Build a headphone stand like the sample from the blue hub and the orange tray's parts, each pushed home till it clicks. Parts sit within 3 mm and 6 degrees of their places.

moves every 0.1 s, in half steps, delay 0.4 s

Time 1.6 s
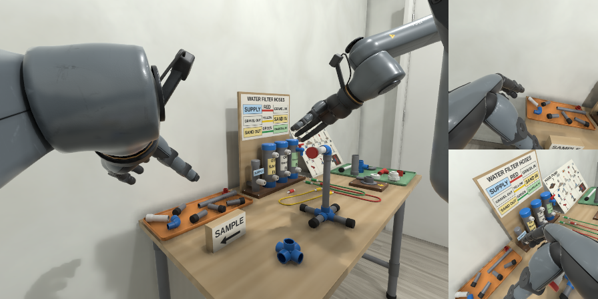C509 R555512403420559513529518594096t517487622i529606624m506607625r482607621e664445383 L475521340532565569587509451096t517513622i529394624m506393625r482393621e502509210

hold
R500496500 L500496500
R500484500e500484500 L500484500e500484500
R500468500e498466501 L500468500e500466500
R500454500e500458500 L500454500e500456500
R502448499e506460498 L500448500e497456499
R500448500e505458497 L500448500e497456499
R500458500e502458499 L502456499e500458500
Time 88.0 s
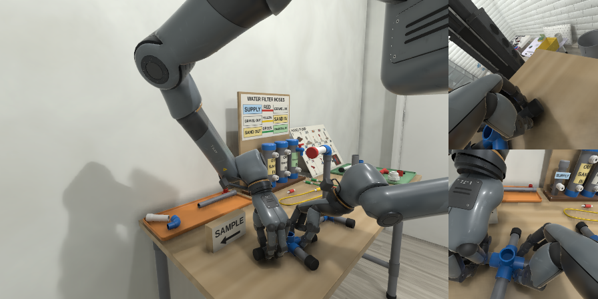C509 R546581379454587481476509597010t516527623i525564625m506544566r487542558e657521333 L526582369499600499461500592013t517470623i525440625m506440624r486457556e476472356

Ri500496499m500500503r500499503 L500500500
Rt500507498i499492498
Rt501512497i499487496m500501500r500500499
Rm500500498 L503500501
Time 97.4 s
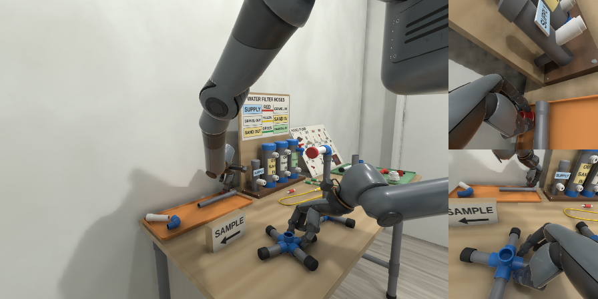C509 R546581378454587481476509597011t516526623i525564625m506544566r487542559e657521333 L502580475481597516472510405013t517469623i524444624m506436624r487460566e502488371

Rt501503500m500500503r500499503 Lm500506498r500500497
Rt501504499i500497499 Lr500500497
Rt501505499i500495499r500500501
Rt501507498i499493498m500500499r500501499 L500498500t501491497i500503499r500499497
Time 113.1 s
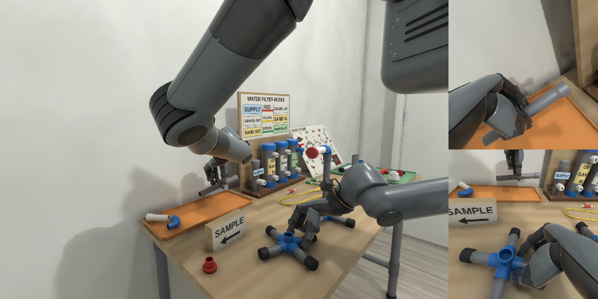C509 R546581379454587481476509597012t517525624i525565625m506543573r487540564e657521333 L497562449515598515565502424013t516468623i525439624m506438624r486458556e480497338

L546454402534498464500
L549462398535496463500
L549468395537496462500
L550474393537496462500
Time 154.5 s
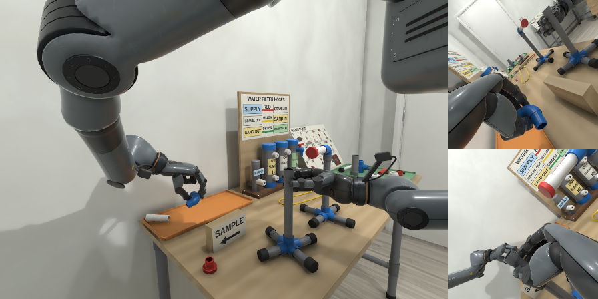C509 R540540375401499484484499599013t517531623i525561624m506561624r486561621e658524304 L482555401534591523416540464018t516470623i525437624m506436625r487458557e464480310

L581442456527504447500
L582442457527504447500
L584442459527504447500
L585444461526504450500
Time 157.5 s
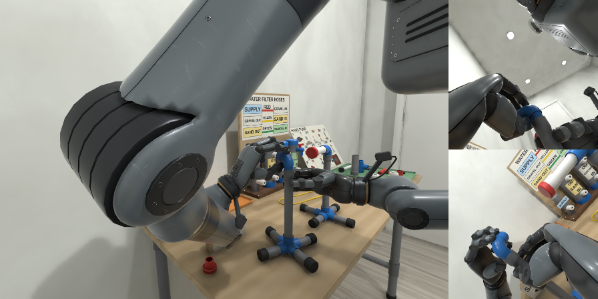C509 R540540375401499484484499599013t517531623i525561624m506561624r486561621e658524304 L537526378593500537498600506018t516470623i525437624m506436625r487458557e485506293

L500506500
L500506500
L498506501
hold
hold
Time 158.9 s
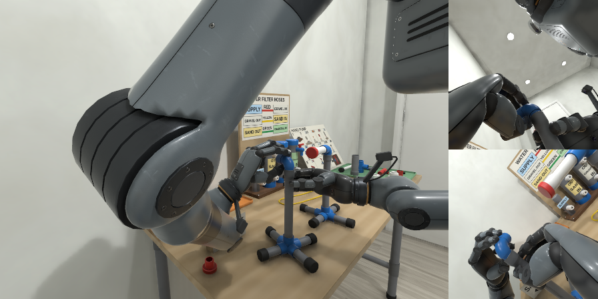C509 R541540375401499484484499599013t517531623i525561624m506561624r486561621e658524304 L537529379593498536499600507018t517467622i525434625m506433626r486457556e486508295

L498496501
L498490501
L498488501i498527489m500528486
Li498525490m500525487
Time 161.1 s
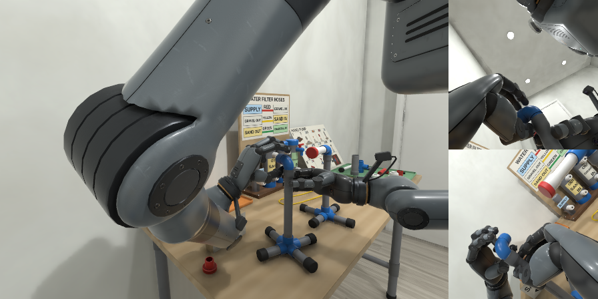C509 R540540375401499484484499599013t517531623i525561624m506561624r486561621e658524304 L537527379593500537498600506034t516479623i526429625m506428624r487459563e485507293

L488502496
L474502491
L456504486497498502500
L440506488492494506500
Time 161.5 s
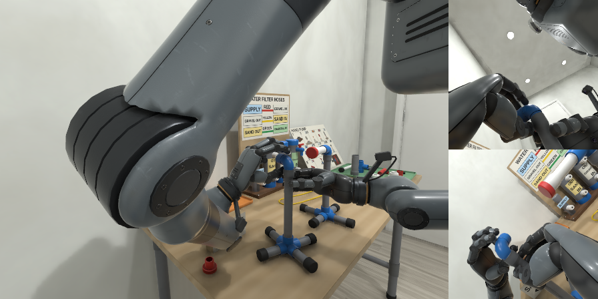C509 R540540375401499484484499599013t517531623i525561624m506561624r486561621e658524304 L537528378593500537498600506033t517478624i526429625m506428624r487460566e485507293

L427514500484488511500
L421522513478482518500
L420528529470476523500
L420532539463470528500
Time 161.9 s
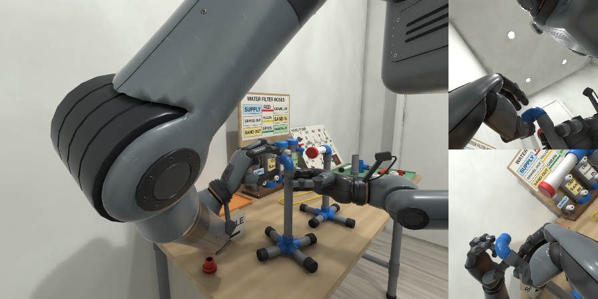C509 R540540375401499484484499599013t517531623i525561624m506561624r486561621e658524304 L528529376592503539495600503033t517478624i526429625m506428624r487460566e482503291

L422534542463470531500
L420536543463468531500
L420536546461468532500
L422536545461468532500
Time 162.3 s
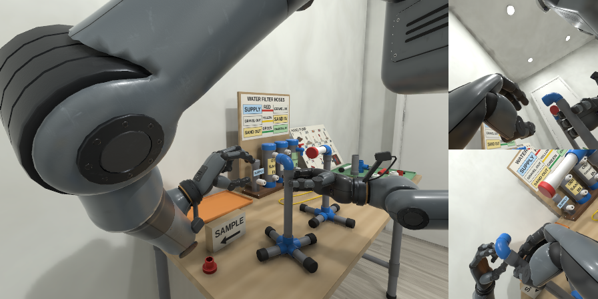C509 R540540375401499484484499599013t517531623i525561624m506561624r486561621e658524304 L510536382582528550480596480033t517478624i526429625m506428624r487460566e477496288

L423536546463468531500
L423536546463468531500
L424536548461468532500
L425536550461470532500
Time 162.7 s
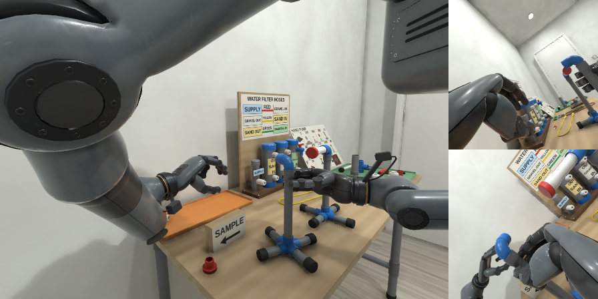C509 R540540375401499484484499599013t517531623i525561624m506561624r486561621e658524304 L492545392559560554467579448033t517478624i526429625m506428624r487460566e472488287

L425538550461470532500
L423538551461468532500
L424540552461468532500
L428538550463470531500
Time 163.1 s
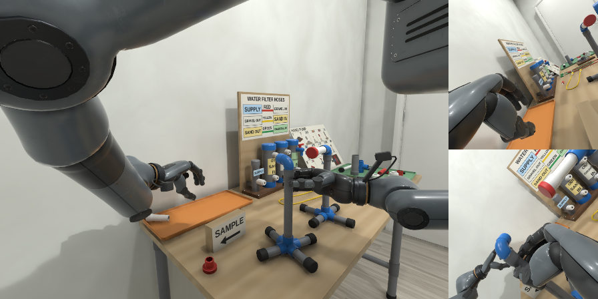C509 R540540375401499484484499599013t517531623i525561624m506561624r486561621e658524304 L474554402531585543467552422033t517478624i526429625m506428624r487460566e467481292

L438532543469474526500
L447526537474480523500
L456520528479484519500
L464512522483486514500
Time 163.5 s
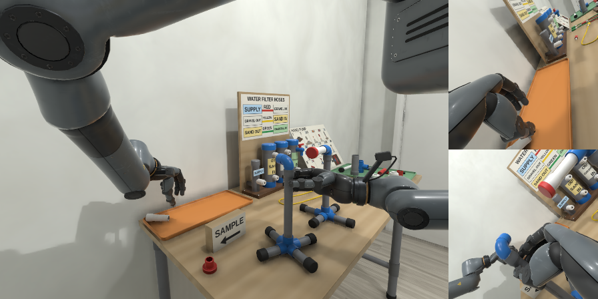C509 R540540375401499484484499599013t517531623i525561624m506561624r486561621e658524304 L457563413503598521478521405033t517478624i526429625m506428624r487460566e461473308

L478510513488490511500
L487504506
hold
hold
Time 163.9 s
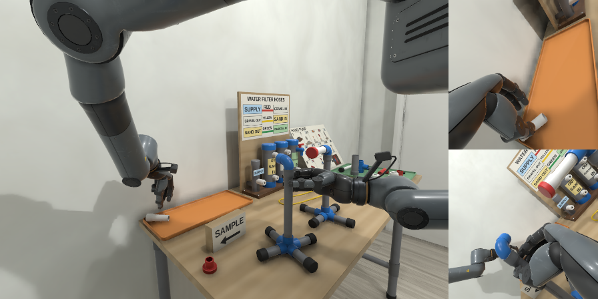C509 R540540375401499484484499599013t517531623i525561624m506561624r486561621e658524304 L447568419488599504490503401033t517478624i526429625m506428624r487460566e461465326

hold
hold
hold
L501502502
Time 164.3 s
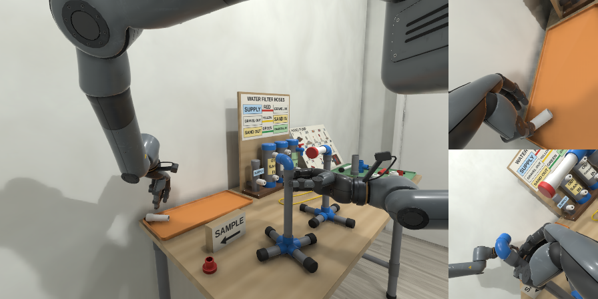C509 R540540375401499484484499599013t517531623i525561624m506561624r486561621e658524304 L445569419485599502492500400033t517478624i526429625m506428624r487460566e461464329

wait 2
L500506500
L498516501
L496526501
L494534502
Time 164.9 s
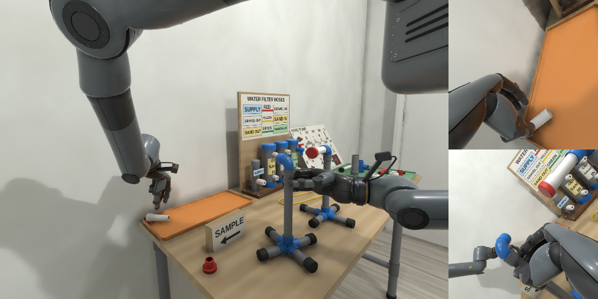C509 R540540375401499484484499599013t517531623i525561624m506561624r486561621e658524304 L445569419485599502491500400033t517478624i526429625m506428624r487460566e462464329

L494540502
L494540502
L496532501
L496524501
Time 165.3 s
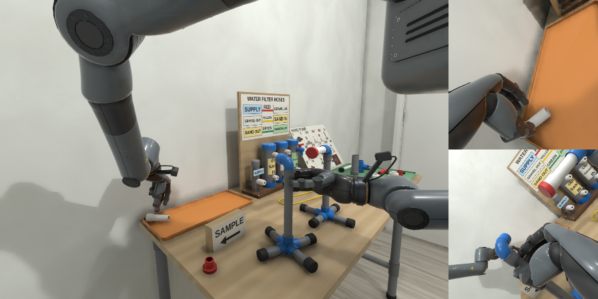C509 R540540375401499484484499599013t517531623i525561624m506561624r486561621e658524304 L445573420485599502491500400033t517478624i526429625m506428624r487460566e463469329

L497516499
L498510501
hold
hold
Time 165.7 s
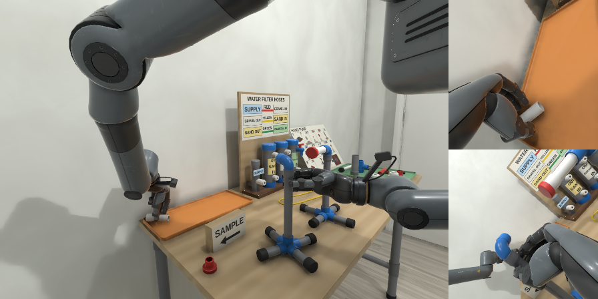C509 R540540375401499484484499599013t517531623i525561624m506561624r486561621e658524304 L444581420485599502491500400033t517478624i526429625m506428624r487460566e465477330

hold
L500504500t500494499i500505500m500504500
hold
Lt500494500i500505500m500504500
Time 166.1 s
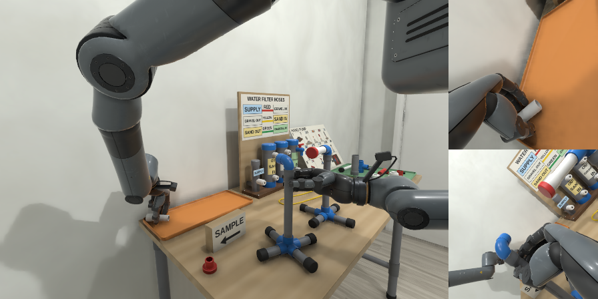C509 R540540375401499484484499599013t517531623i525561624m506561624r486561621e658524304 L443582420485599502491501400032t517478624i526429625m506428624r487460566e466478331

Li499506500m500504500
Lt500497500i499506500m500504500
Lt500496500i499506500m500504500
Lt500500499i499507499m500504500
Lt500499500i500503499m500500501
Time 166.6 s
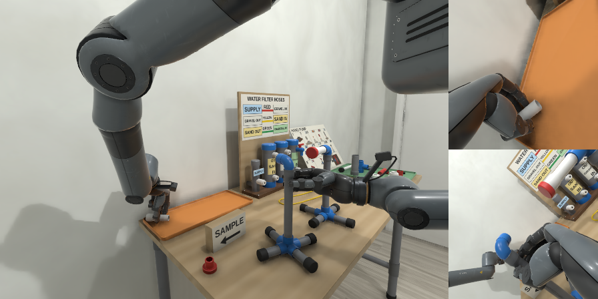C509 R540540375401499484484499599013t517531623i525561624m506561624r486561621e658524304 L443582420485599502491501400022t517472624i525434625m506433624r487460566e466478330

Lt502481494i499510496m500507497r500500499
Lt504463484i499517493m500515492r500500497
Lt507453474i498524489m500522488
Lt507456475i498525489r500500497
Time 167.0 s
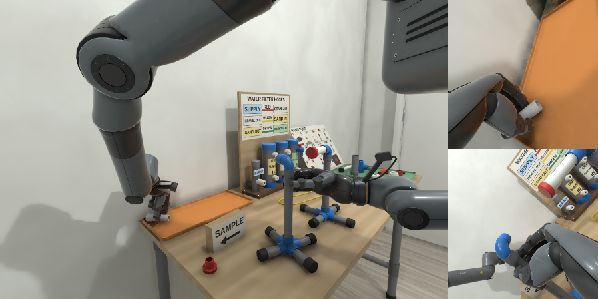C509 R540540375401499484484499599013t517531623i525561624m506561624r486561621e658524304 L443582420485599502491501400019t517472624i525438625m506437625r487460566e466478330

Rt508543477m500485492 Lr500500497
hold
Lr500500497
hold
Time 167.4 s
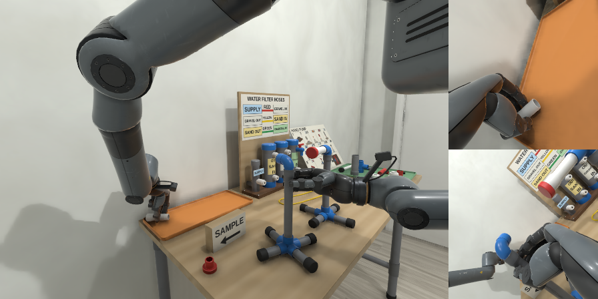C509 R540540375401499484484499599013t517531623i525561624m506561624r486561621e658524304 L443582420485599502491501400013t516467623i525438624m506437624r487460563e466478330

Lt508458476r500499497
hold
hold
Lr500499499
hold
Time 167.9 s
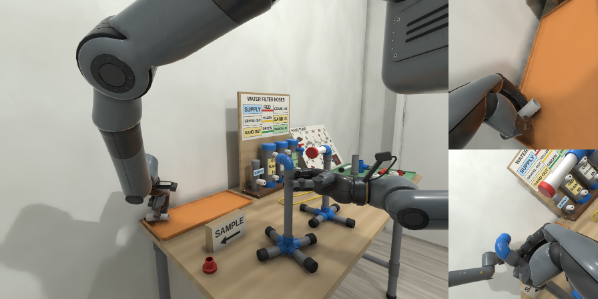C509 R540540375401499484484499599013t518531623i525561624m506561624r486561621e658524304 L443582420485599502491501400013t516467623i525438625m506437624r487460559e466478330

hold
L500496500
L502486499499498498500
L505470494501498494500t508460478i498524489m500521489r500499499
L512460486502498489500t506466484i498521492m500518492
L523456470504494478500t506469487i498519493m500516493
L534458454506492467500t506467485i498520492m500517492
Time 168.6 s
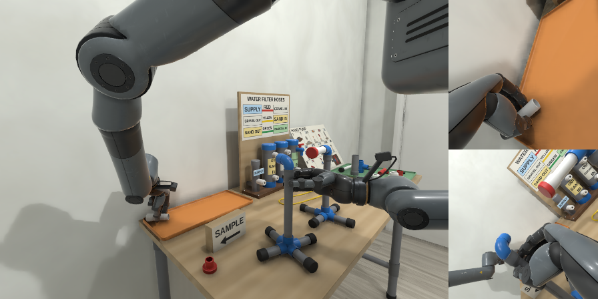C509 R540540375401499484484499599013t518531623i525561624m506561624r486561621e658524304 L443581420485599502492500400013t516467623i525438625m506437624r487458557e465476330

L543468439508488455500
L549476430510486447500t506463481i498523490m500518490
L552480425510486444500t506459478i498525489m500520489
L554480424511486446500t506457476i498526488m500521488
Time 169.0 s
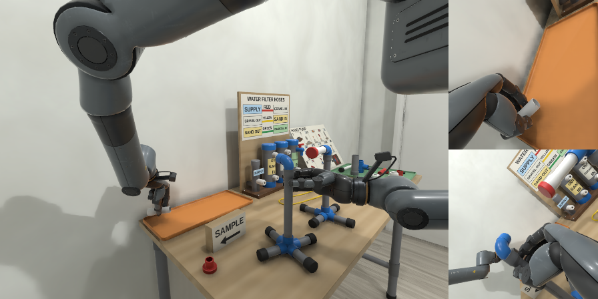C509 R540540375401499484484499599013t518531623i525561624m506561624r486561620e658524304 L447573415497600503495503400014t517468623i525438625m506437624r486457556e461469322

L556482422512484443500
L556484422512484443500
L554484424512486443500
L556486422512486443500
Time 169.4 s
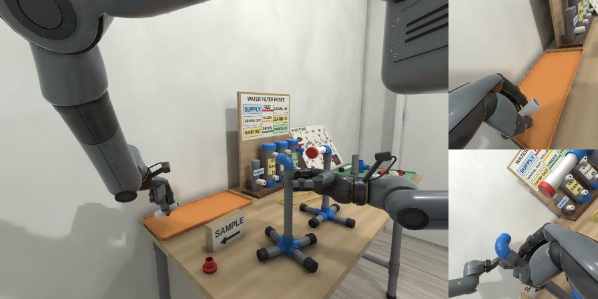C509 R540540375401499483484499599013t518531623i525561624m506561624r486561621e658524304 L459567400534594511508509401013t518467623i525438625m506438624r486457556e460467305

L556486422512484443500
L556486422510484444500
L557488424510486444500
L554494431510488447500
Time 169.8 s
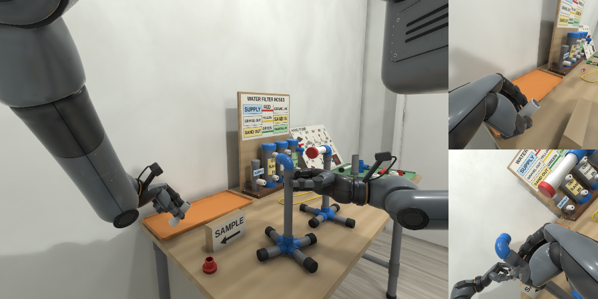C509 R540540375401499483484499599013t518531623i525561624m506561624r486561621e658524304 L472562384566571523523510403013t516468623i525438625m506438624r486457556e463468291

Rt506543477 L543508443508490458500
L532522458506492469500
L518534477504496481500t508459478i498524489m500520489
L509542492502498492500t506465484i498520492m500517492
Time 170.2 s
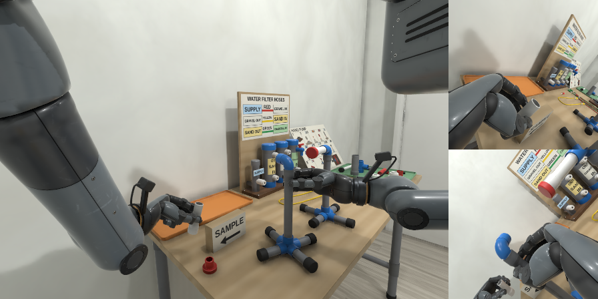C509 R540540375401499484484499599013t518531623i525561624m506561624r486561621e658524304 L485558368585538536537505407013t516468623i525438625m506438624r486457556e467471281

L503536498t506469486i498518493m500515493
L502524499
hold
hold
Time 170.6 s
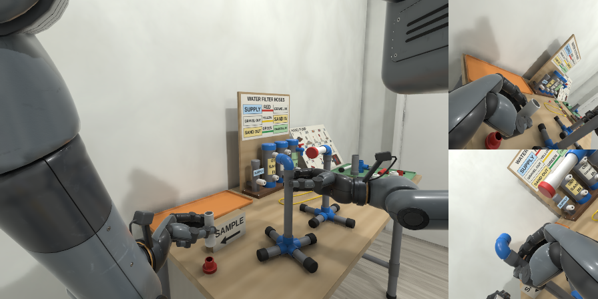C509 R540540375401499484484499599013t517531623i525561624m506561624r486561621e658524304 L490563360589519541542500409013t517468623i525438625m506438624r486457556e471480279

Lt504469486
hold
hold
hold
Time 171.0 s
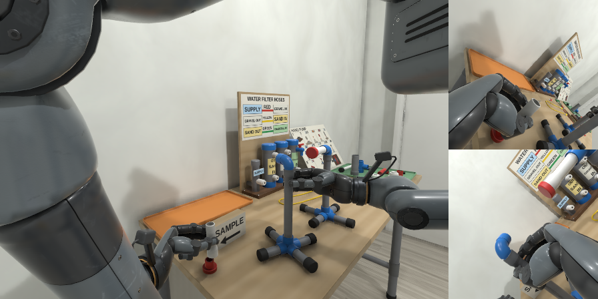C509 R540540375401499484484499599013t517531623i525561624m506561624r486561621e658524304 L491567360589518542542500409014t518468623i525438625m506438624r486457556e472483280

L498500501
hold
L498500501
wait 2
L498502501501500502500
L496502501504500502500
L496504501504500502500
L494506502504500502500
L497510502504500502500
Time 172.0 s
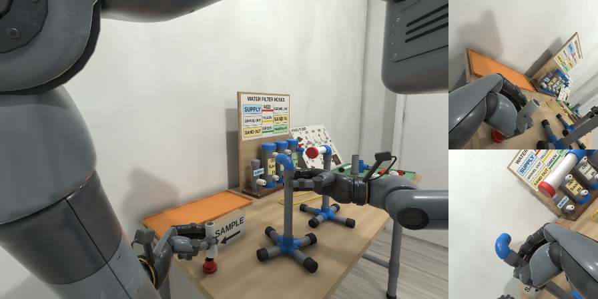C509 R540540375401499484484499599013t517531623i525561624m506561624r486561621e658524304 L490567360589519542542500409014t518468623i525438625m506438624r486457556e472483280

L498514501
L498516501
L498516501
L501512502t503469487
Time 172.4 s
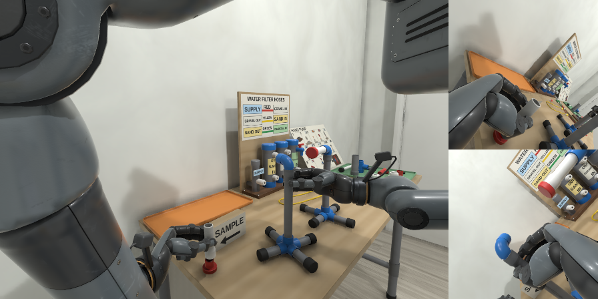C509 R540540375401499484484499599013t517531623i525561624m506561624r486561621e658524304 L489568360589519542542504409014t518468623i525438625m506438624r486457556e473485281

L500510500
hold
hold
L501500502
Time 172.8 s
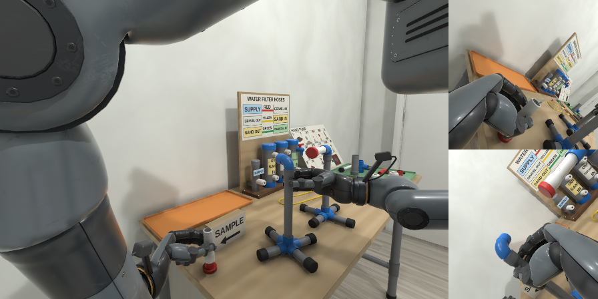C509 R540540375401499484484499599013t517531623i525561624m506561624r486561621e658524304 L489571360589519542542504409014t518468623i525438625m506438624r486457556e474488282

hold
hold
L500504500
L500508500
L500514500
